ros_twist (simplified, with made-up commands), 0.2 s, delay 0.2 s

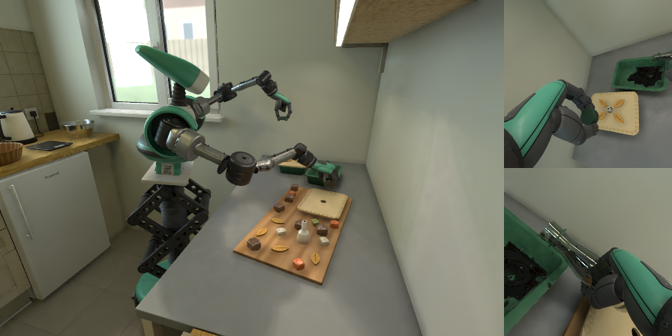R 715 -154 51, 31 -1 -95, 90 -32 30, 0, tips 15 41 121, 19 52 123, 4 48 122, -12 50 122, -28 62 109. L 544 135 301, -1 0 -100, -98 -19 1, 22, tips 14 -27 124, 23 -64 125, 7 -64 125, -10 -42 56, -22 -42 51. Base. Camera 255 -1169 540, 9 93 -36, 100 -10 0

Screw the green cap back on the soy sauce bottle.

right_twist: {linear: {x: 0.007, y: 0.016, z: -0.006}, angular: {x: 0.20, y: -0.04, z: 0.00}}
right_gripper: {position: 0.000}
right_thumb: {thumb_x: 0.000, thumb_y: 0.000, thumb_z: 0.000}
right_index: {index_x: 0.000, index_y: 0.000, index_z: 0.000}
right_middle: {middle_x: 0.000, middle_y: 0.000, middle_z: 0.000}
right_ring: {ring_x: 0.000, ring_y: 0.000, ring_z: 0.000}
right_little: {little_x: 0.000, little_y: 0.000, little_z: 0.000}
left_twist: {linear: {x: 0.000, y: 0.000, z: 0.000}, angular: {x: 0.00, y: 0.00, z: 0.00}}
left_gripper: {position: 0.007}
left_thumb: {thumb_x: 0.000, thumb_y: 0.000, thumb_z: 0.000}
left_index: {index_x: 0.000, index_y: 0.000, index_z: 0.000}
left_middle: {middle_x: 0.000, middle_y: 0.000, middle_z: 0.000}
left_ring: {ring_x: 0.000, ring_y: 0.000, ring_z: 0.000}
left_little: {little_x: 0.000, little_y: 0.000, little_z: 0.000}
cmd_vel: {linear: {x: 0.000, y: 0.000}, angular: {z: 0.00}}
